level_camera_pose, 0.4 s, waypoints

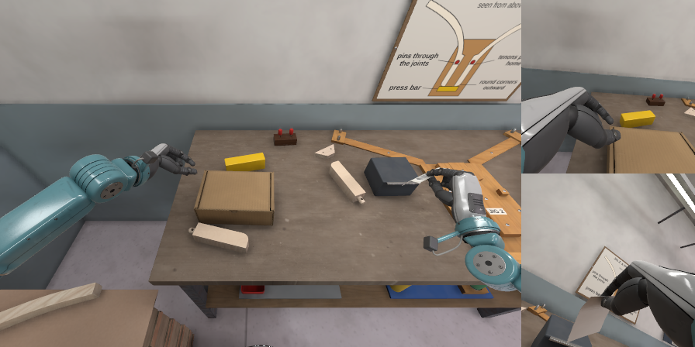R 421 420 366, -2 50 86, 20 -85 49, 0, tips 12 46 123, 18 53 125, 7 44 64. L -186 436 417, 68 70 24, 32 0 -95, 6, tips 15 -32 125, 16 -62 125, 6 -43 74. Base. Head 0 48. Camera 1382, 0 74 67, 100 0 0
R605605341498550586520415549000t500500500i500500500m500500500 L454609354568570524532500405006t500500500i500500500m500500500 B500500500 E500500

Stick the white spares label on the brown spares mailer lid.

R582602342500550586520415549000t508504499i500493497m500501499 L454609354568570524532501405006i500500501
